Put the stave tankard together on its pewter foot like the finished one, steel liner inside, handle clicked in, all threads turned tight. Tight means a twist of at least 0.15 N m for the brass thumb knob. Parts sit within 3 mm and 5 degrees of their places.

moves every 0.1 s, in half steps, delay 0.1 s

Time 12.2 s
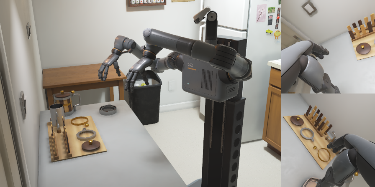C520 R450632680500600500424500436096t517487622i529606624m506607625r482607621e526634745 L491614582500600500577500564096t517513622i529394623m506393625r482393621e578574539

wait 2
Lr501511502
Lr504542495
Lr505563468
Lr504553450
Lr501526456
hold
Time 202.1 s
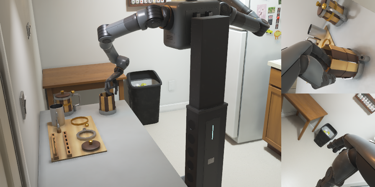C520 R631568800500600500451500587096t517487622i529606623m506607625r482607621e681570714 L448665707515592463590503544021t516472624i525434625m506434625r487459566e447565670

L489466477502462502500
L484478470502448502500
L482490468502440502500
L482500468502436504500
L482502466503436506500
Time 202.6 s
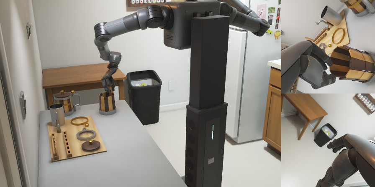C520 R631568800500600500451500587096t517487622i529606623m506607625r482607621e681570714 L444660699529593478554503584021t516472624i525434625m506434625r487459566e445563662

L484502466503438506500
L484502464503438506500
L484502466500438504500
L484502466500438504500
L484502468501438506500
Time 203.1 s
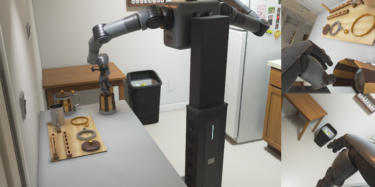C520 R631568800500600500451500587096t517487622i529606623m506607625r482607621e681570714 L440661691531595498496503600021t516472624i525434625m506434625r487459566e445564652

L484502470499438506500
L483502470498438504500
L483502472498438504500
L481502474496438504500
L481502476496438504500
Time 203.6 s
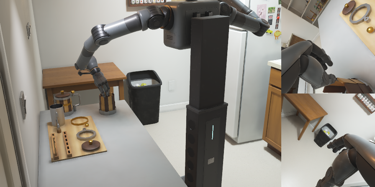C520 R631568800500600500451500587096t517487622i529606623m506607625r482607621e681570714 L435661684523597513440504580021t516472624i525434625m506434625r487459566e445564642

L481502476496438504500
L481502478496438504500
L480502480496438502500
L478502482496438502500
L476502485494438503500
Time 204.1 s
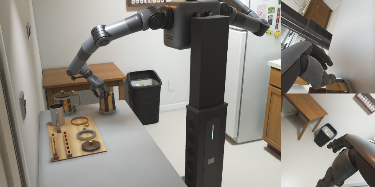C520 R631568800500600500451500587096t517487622i529606623m506607625r482607621e681570714 L429662679511598518407504537021t516472624i525434625m506434625r487459566e447563632

L476502487494438501500
L474502487494438501500
L474502487494438501500
L473502491496438500500
L473504491496438498500
